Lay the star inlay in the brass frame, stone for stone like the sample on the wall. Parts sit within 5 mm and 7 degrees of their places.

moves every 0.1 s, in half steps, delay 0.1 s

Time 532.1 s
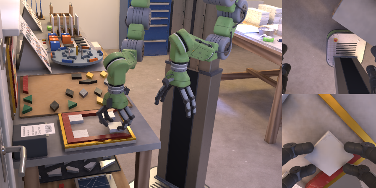C523 R482661532500600500589500454042t519471632i518529631m482529631r482472631e496606607 L539638535500600500425500566126t518574647i518426647m482426647r482574647e586593593

hold
R500502502500498500500
R500508502t500512494i500486494r500513495
R499512502
R500514502
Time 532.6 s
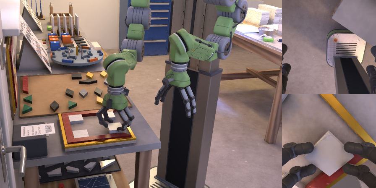C523 R482663532500600501589500454041t519471632i518529631m482529631r482472631e496606607 L539638535500600500425500566126t518574647i518426647m482426647r482574647e586593593

R500512502
R501510504t499508496i500489496m500489496r500510497
Rt500503499i500496499m500496499r500504499
Rt500499500i500501500m500501500r500499500
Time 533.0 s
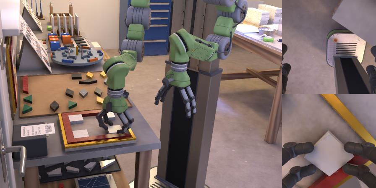C523 R482665532500600500589500454041t519472632i518529631m482529631r482472631e496606608 L539638535500600500425500566126t518574647i518426647m482426647r482574647e586593593

R500500502t500498500
Rt500497500i500503500m500503500r500498500
Rt500497500i500503500m500504500r500497500
Rt500497501i500504501m500505501r500496500
hold
